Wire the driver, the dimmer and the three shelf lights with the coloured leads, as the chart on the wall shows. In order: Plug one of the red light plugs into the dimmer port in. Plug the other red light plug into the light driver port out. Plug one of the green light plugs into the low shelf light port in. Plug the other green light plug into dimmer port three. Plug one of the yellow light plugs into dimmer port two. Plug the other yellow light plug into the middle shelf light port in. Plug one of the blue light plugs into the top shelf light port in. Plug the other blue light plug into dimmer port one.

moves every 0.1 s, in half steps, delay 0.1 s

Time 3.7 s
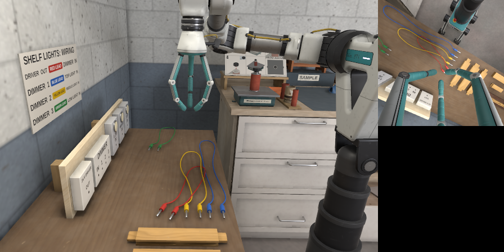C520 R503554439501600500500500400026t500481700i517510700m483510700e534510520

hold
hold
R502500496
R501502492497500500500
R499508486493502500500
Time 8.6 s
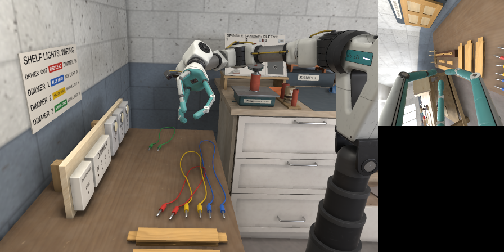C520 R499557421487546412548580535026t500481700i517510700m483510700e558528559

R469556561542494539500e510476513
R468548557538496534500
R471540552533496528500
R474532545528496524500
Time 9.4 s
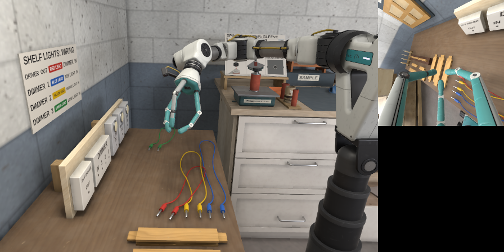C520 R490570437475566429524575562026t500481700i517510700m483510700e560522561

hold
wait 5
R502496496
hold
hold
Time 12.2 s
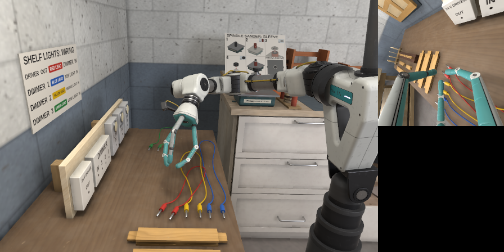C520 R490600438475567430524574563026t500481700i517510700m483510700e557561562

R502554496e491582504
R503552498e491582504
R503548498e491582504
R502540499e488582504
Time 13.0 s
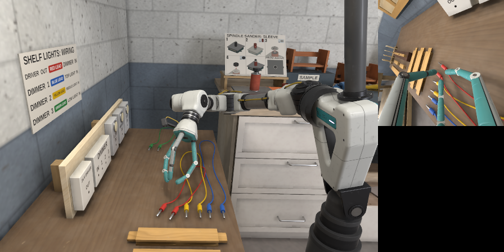C520 R490613438474567430523574563026t500481700i517510700m483510700e553585562

R503498498500500500500
hold
hold
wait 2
Re503482508
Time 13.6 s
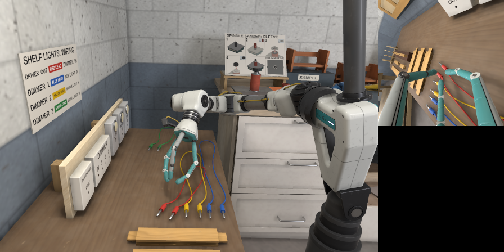C520 R490613438474567430523574563026t500481700i517510700m483510700e553586562

Re502462513
Re500440517
Re500436517
Re500432517
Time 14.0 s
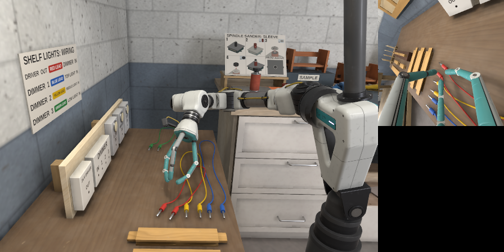C520 R490613438474567430523574563026t500481700i517510700m483510700e552581563

Re500434513
R503498498e500434510
Re500438507
hold
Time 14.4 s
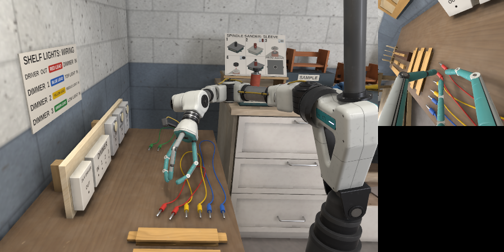C520 R490613438474567430523574563026t500481700i517510700m483510700e552568566

hold
hold
hold
R502498499
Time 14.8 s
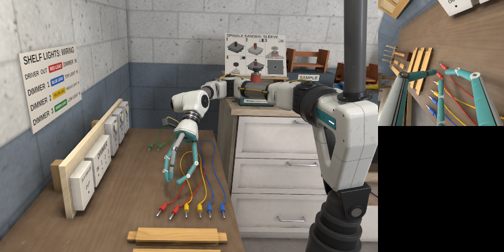C520 R490613438474567430523574563026t500481700i517510700m483510700e552565566

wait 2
R498504491
R495512484
R488526471
R482538459
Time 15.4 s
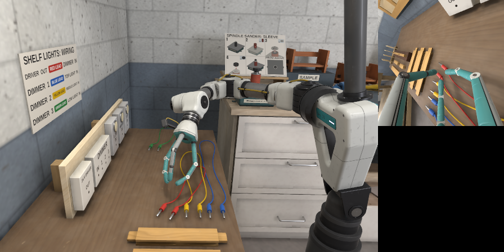C520 R489614437474567430523574563026t500481700i517510700m483510700e551565565

R478548451e462518466
R478556447500498500500
R481554454
R485546464
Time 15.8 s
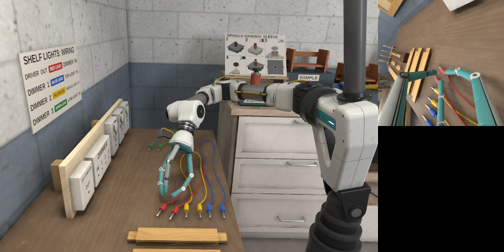C520 R486621430475567430523574563026t500481700i517510700m483510700e546568560

R492536476
R495526484
R499518488
hold
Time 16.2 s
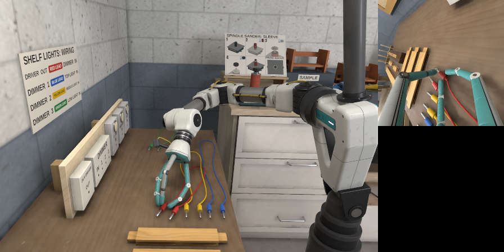C520 R484628426475567430523574563026t500481700i517510700m483510700e542571556

R502504496
hold
Ri500501500m500501500
hold
Ri500502500
Rm500502500
Rt500503500i498501500m502500500
Rt500505500i496499500m504499500
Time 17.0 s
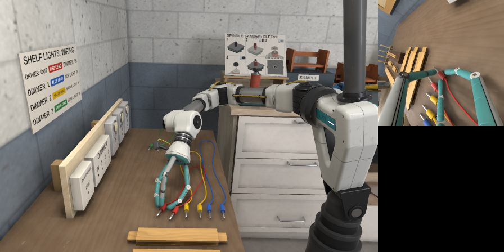C520 R484628426475567430523574563025t500481700i517508699m484508699e542572556

Rt500505500
Rt500504500i496499501m504499501
Rt500503499i496499499m504499499
Rt500505498i494497498m507497498
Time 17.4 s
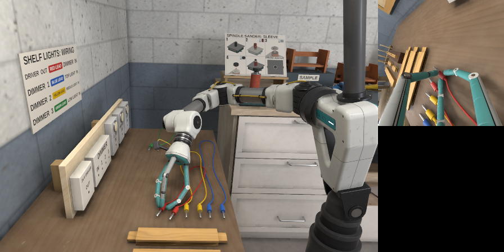C520 R484628426475567430523574563016t500486700i513507699m487507699e542572556

Rt500500501i498500500m501500500
Rt500499501
Rt500501500i496499499m504499499
Rt500499500i499501500m501501500
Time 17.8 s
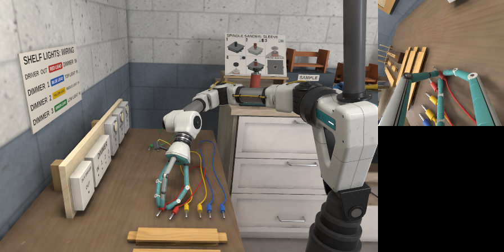C520 R484628426475567430523574563014t500488700i512506700m488506700e542572556

Rt500499500i499501500
Ri499501500m502501500
R502494499i498501500
R502490499
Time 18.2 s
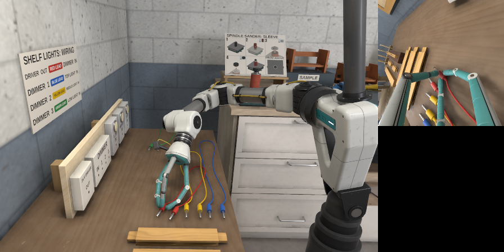C520 R484628426475567430523574563014t500487699i512506700m488506700e542572556

R502484499
R503474498i497500499m503500499
R503464498
R503456498i497499499m503499499
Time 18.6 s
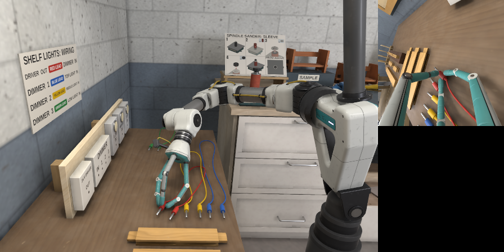C520 R484625426475567430523574563015t500487699i512507700m488507700e542570556

R503452498i497499499
R502458496
R500468497
R500480497i496499499m504499499
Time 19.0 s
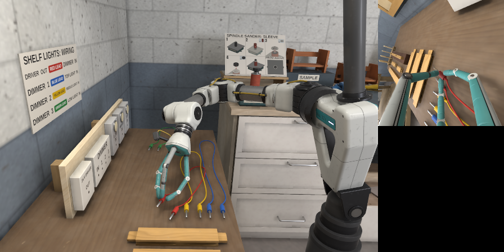C520 R484620426475567430523574563014t500487699i512507700m488507700e542568556

Rm504498499
hold
hold
hold
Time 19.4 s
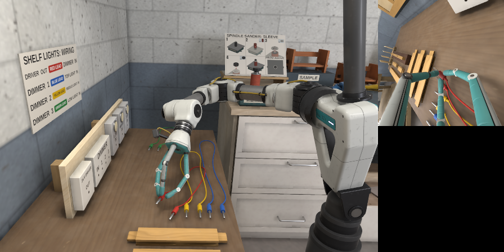C520 R484618426475567430523574563014t500487699i512507700m488506700e541567556

R501490502500506500500i496499499
R496480505500512500500m504499499
R491470512500520500500
R485464516500528500500m505499499e507460510
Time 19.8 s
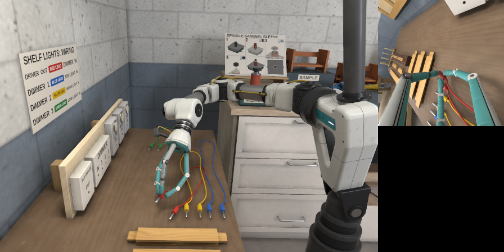C520 R483617426473567431525575562014t500487699i512506700m488506700e542567556

R480466523500536500500i495499499
R473470528500544500500m505499498
R471480532502550499500
R468488531503552500500
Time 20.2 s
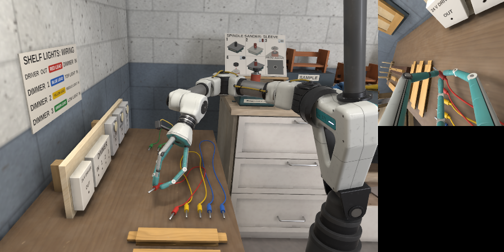C520 R479612430460567437536575556013t500487699i512506700m488506700e543560558

R468494531501554502500i495499498
R466494531501554502500
R466494531500554500500
R463494530500554500500e479488476
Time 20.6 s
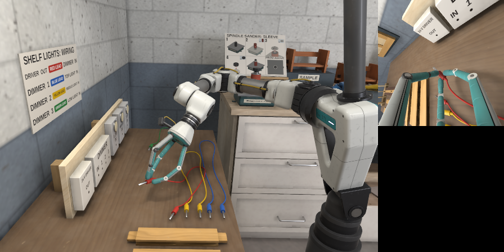C520 R472611437443567452552574543013t500487699i512506699m488506699e541556556

R464496529500556500500m505500499e474490469
R464496529501556502500e471490464
R464496529501556502500i495500499m506500499e468494461
R464496529501554502500e466496455
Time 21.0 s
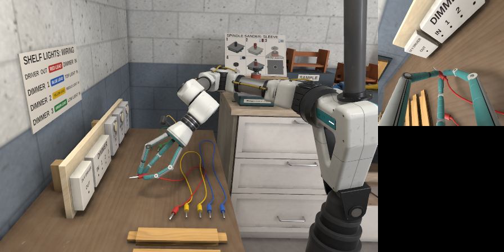C520 R466611443432567470562574526014t500487699i512506699m488507700e537554551

R463496530501554502500e466496455
R462500529500552500500i494500498e467498452
R456508525500548500500m506498498
R454520519500540500500
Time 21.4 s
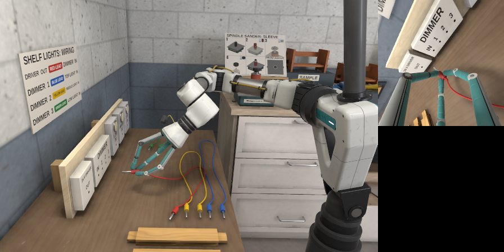C520 R459612449427567490567574509014t500487699i512507699m489507700e531554543

R455528514501528502500
R463530508501518502500
R474524502
R483516500
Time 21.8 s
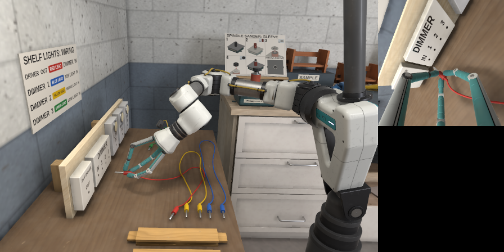C520 R453616452426567499567574501014t500487699i512507699m489507700e529556539

R492510499
Ri493499499
Rm506498498
hold
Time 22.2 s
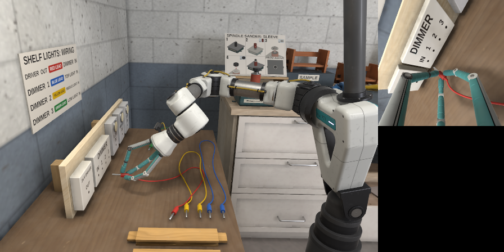C520 R451618452426567500567574500014t500487699i512507700m489507700e528557538

hold
hold
R496498498500500497500i493499498
R490496497
R478496497500502493500
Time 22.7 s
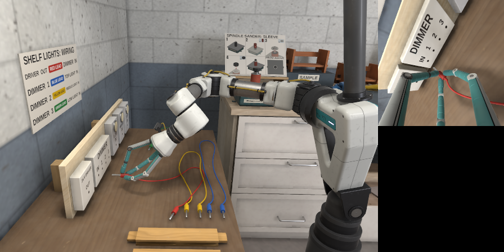C520 R451618452426567500567574500013t500487699i511506700m488506700e528557538

R470494497500502490500i493500497
R463494498500502487500
R460494497500502490500
R465494496500502493500
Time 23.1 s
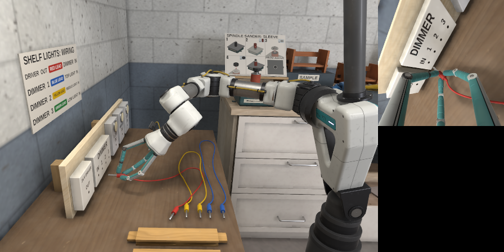C520 R447618452430571501571570499013t500487699i511507699m488506700e527557535

R472496496m507498498
R478496497
R482498499
R484498499
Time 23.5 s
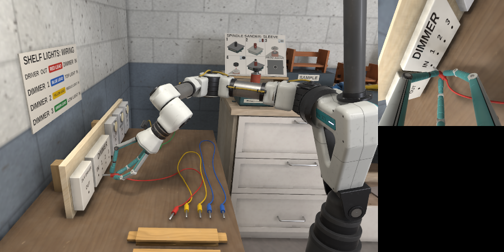C520 R442617452431573501573569499013t500487699i511507699m488506700e526557534

R484498499
R483496498i494499498
R483496498m507499497e497496492
R483496498
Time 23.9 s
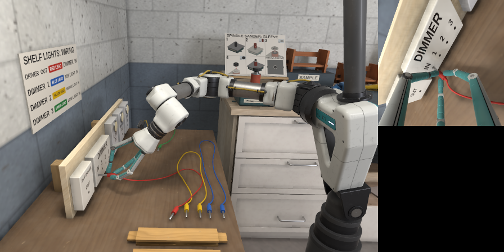C520 R439618452431573501573569499013t500487699i511506699m488506700e525557533

R483496498i493499499m507499498
R488498497m507499498
R489498498
hold
